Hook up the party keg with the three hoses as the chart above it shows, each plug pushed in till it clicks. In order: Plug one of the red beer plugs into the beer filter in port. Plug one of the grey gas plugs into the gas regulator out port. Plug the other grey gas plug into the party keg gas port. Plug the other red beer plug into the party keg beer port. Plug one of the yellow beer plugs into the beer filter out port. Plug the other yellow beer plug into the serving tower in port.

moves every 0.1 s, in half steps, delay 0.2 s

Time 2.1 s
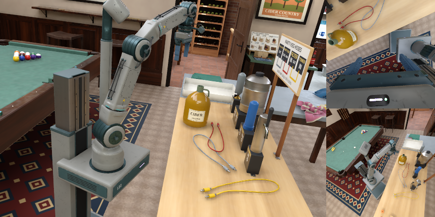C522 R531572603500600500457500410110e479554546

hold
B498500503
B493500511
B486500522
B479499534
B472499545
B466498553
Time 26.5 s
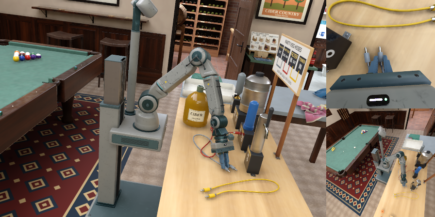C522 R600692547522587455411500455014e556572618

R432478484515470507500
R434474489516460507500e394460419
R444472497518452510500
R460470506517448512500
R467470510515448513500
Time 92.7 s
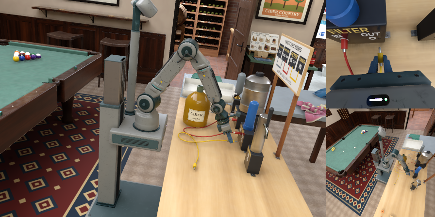C522 R620684606547588496490500400014e541561617

R517498506
R511502499
hold
R500500500
hold
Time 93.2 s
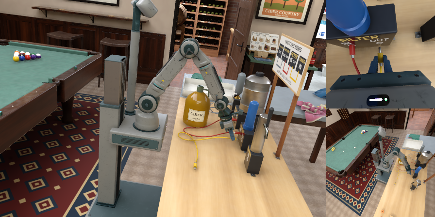C522 R623683609545589494487500401014e543562622

hold
hold
R509498499
R518498497
R520498498
R518500497
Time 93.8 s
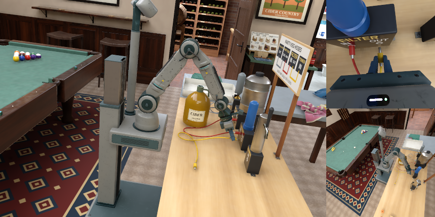C522 R624683609546589494487500401014e544562622

R520498498
R521500499
R528498499501500498500
R530498497
R532496498499500496500
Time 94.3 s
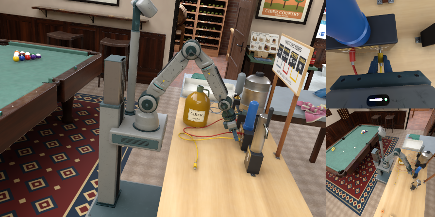C522 R629682608545589494487500401014e547564623

R535494497498500493500
R530494497
hold
R521496499
R513498498500500494500
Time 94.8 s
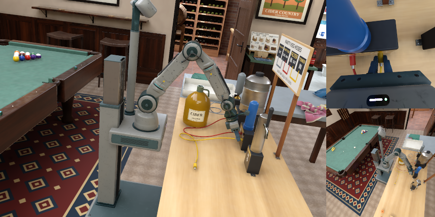C522 R631682608544590494487500401014e548565623

R506500500
R499500502501500498500
R499500502
hold
hold
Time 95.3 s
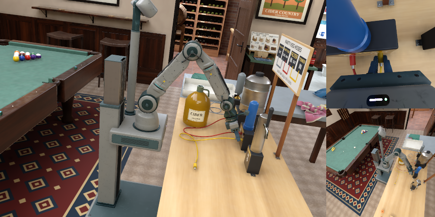C522 R631682608545589494487500401014e547564622

R499500502501500498513
hold
hold
hold
R498492499
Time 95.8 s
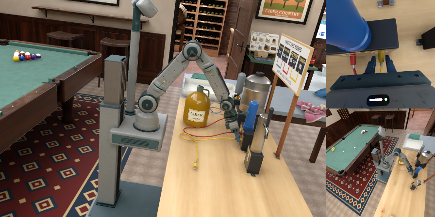C522 R631682608546589494487500401027e547564622

R494476498
R486458491499506502503
R473444481501520504500
R460442462502534507500
R448448439503548509500e462482546
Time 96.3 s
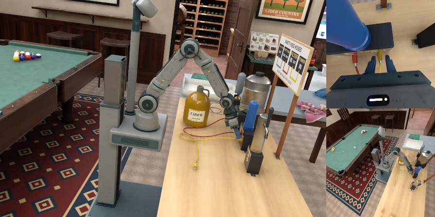C522 R628674606544589491480500402030e541561626

R437464421504558514500e476488536
R431478414506562515500e486494518
R425490408508564513500e494498504
R422498405508566509500
R418502408504564506500
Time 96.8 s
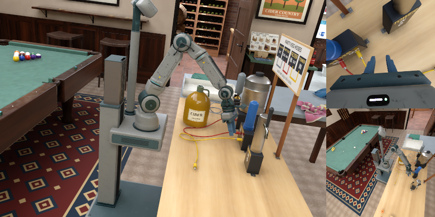C522 R613666589528594479440500420030e534557632

R415508411501562503500
R414512415498560499500
R413514419494558498500
R417516427490552499500
R422518437485544499500
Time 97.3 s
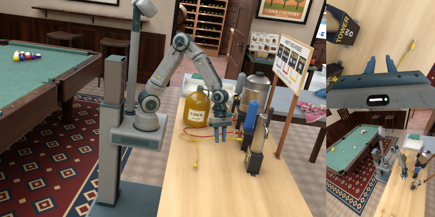C522 R591668566511595470406501466030e534557631

R431520448484536499500
R438522459484530499500
R447524468485524499500
R456526475487518500500
R463528479489512501500
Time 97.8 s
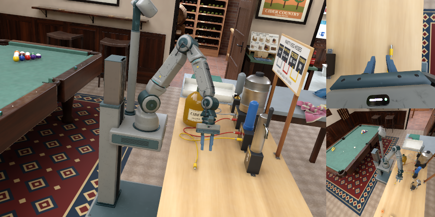C522 R570674550499590456400500504030e543562635

R469528486493508502500
R477528493496504501500
R485524495496502501500
R489516496
hold
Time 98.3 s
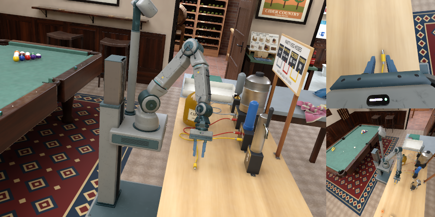C522 R563681547495587450401500511030e550566634

R498502499
hold
hold
hold
R499514502500502500500
R497530501
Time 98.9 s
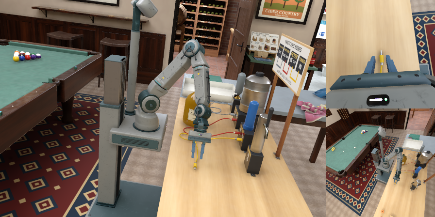C522 R562682547495586450401500511030e550566634

R498542499
R498546499
R499540502
R499526502
R500512500
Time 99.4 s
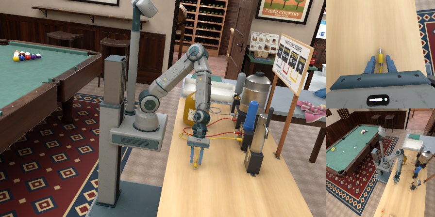C522 R562692547494586450401500512030e557571629

R500504500
R501504498
hold
hold
hold
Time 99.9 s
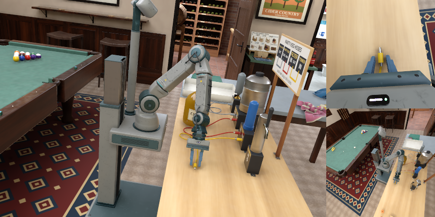C522 R562693547494586450401500512030e558572628

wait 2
R500498500
R500488500
R500476500
R500462500
R498454499
R500460500
R500472500
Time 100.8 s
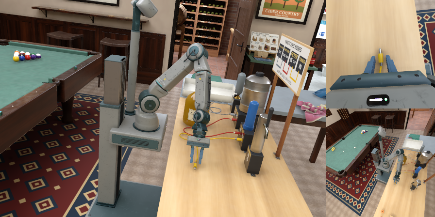C522 R562688547494586450401500511030e555569631

R500486500
R500494500
hold
hold
hold
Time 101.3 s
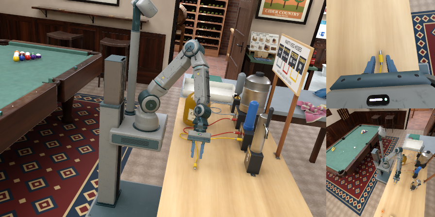C522 R562682547494586450401500512030e550566634

R500514500
R501530498500502500500
R501540498
R500544500
R497536501
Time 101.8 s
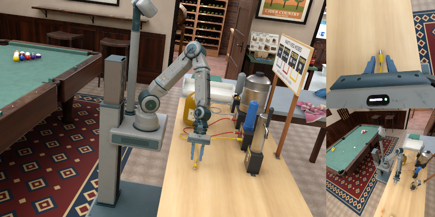C522 R562687547494586450401500512030e554569632

R498526499
R500512500
hold
hold
R500500500502500501469
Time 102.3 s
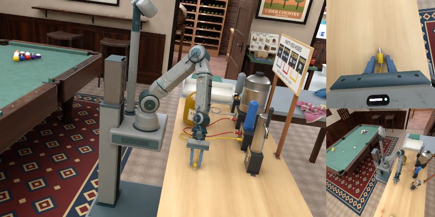C522 R562693547494586450401500513030e558572629

hold
R500500500500500500500
hold
hold
hold
hold
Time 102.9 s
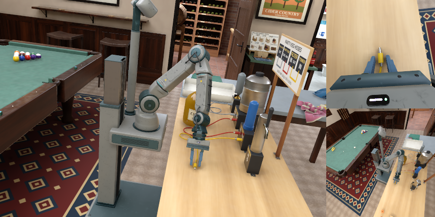C522 R562693547494587450401500512015e558572629

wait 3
R506482500500494500500
R515464501502484501500
R528448505506472500500
R538440506509460499500
R546444509510452501500
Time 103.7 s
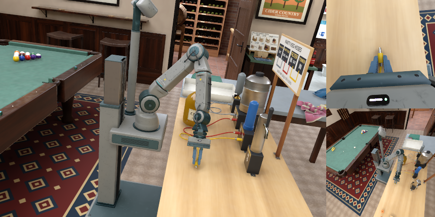C522 R564688547497587451400499505014e551566629

R549456510510448501500
R553468511510448503500
R553474513508448502500
R554482515504448501500
R554486515502448501500
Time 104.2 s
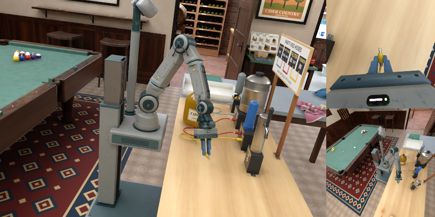C522 R575676549514591461406500465014e534558621

R554492515500448500500
R552496515501450498500
R550502514499454496500
R548506514497458495500
R549508512497460495500
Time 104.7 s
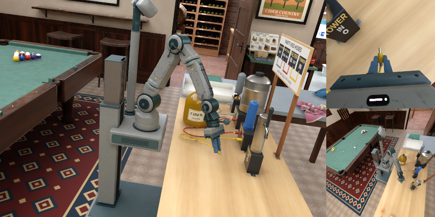C522 R591673554531591474436500423014e526557608

R547510511497462495500
R543512510497466495500
R543514510499470496500
R544516508500474494500
R542518507500476494500
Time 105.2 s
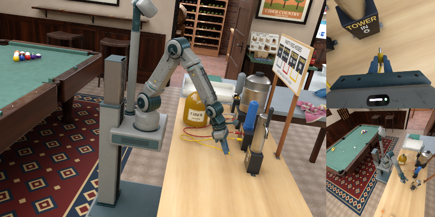C522 R602675556542589483464499407014e526560598

R538518506499480496500
R536520505499482497500
R530518504499486497500
R523514501501490498500
R513508500
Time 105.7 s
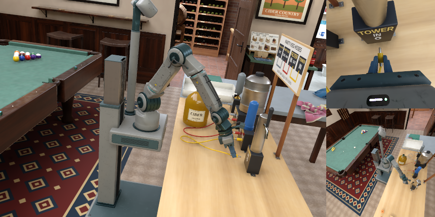C522 R614681558548588493485500401014e529567585

hold
hold
hold
hold
R505498497499500497500
R510498495499498496500
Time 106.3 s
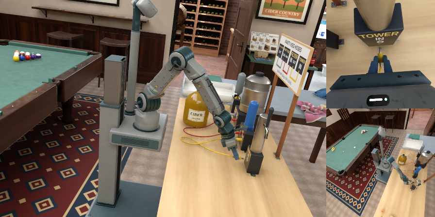C522 R616682558549587494488500401014e530568584

R515500494
R518500495
R520500498
R520500498
R520500498
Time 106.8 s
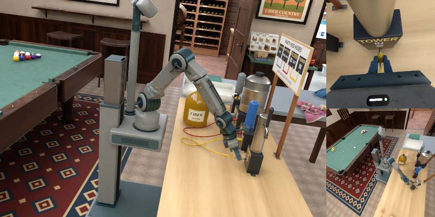C522 R620682557550586495489500401014e532570582

R521500499
R526498498499500497500
R528496497
R533494496499500496500
R537494495
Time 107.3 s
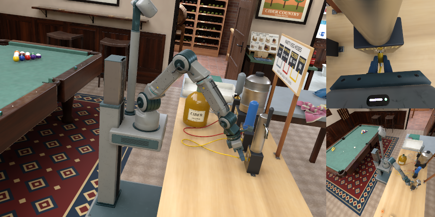C522 R624682556550586495489500401014e535571583

hold
R530494497
R521496499
R513498498
R506498500497500495500
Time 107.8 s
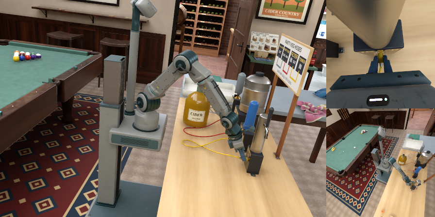C522 R625682556549587495489501401014e536572583

R499500502499500497500
R499500502
R499500502
hold
hold
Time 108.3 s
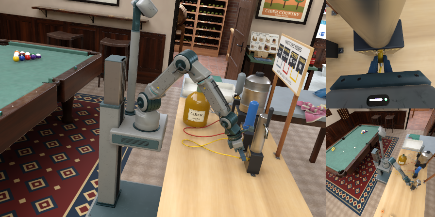C522 R625682556550586494489500401014e536571583

R499500502500498500514
hold
R499500502
hold
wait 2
R498490499
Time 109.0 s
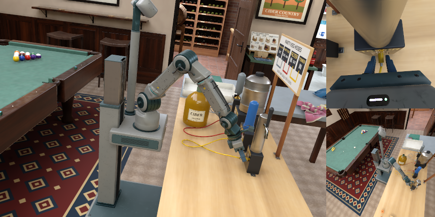C522 R625682557550586494489500401028e535571583

R496474501
R484454503499500502512
R467438504501500504500
R450426505502500507507
R437424507503502511500
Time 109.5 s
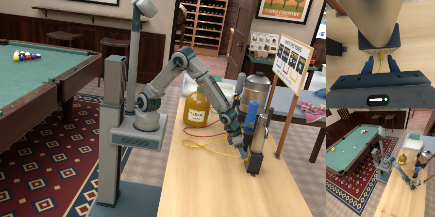C522 R622675557550587494489500401040e533568585

R432432507502502513500
R432446507502500513500
R437460507503500511500
R443470507501500511500
R447478508501500509503
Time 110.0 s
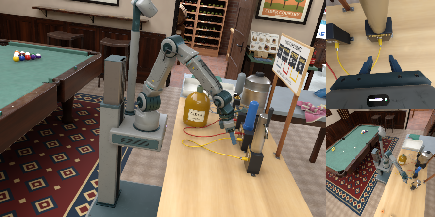C522 R604657559540591495488500401048e517556601

R454482506501500509500
R461486504
R470488503501500504500
R479492501
R489496501
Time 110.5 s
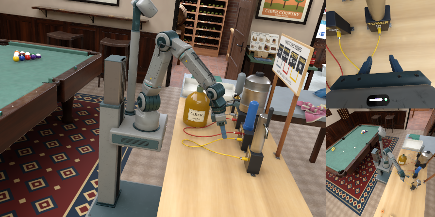C522 R592652560535594496488500401051e511553608

hold
hold
hold
hold
hold
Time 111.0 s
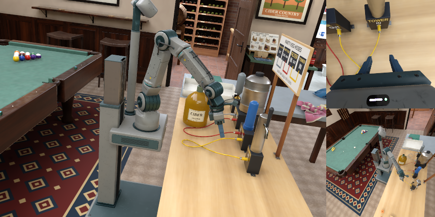C522 R591652561534594496488500401051e511553609

hold
hold
hold
hold
hold
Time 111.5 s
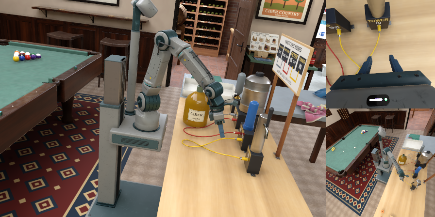C522 R591652561534594496488500401051e511553609

done
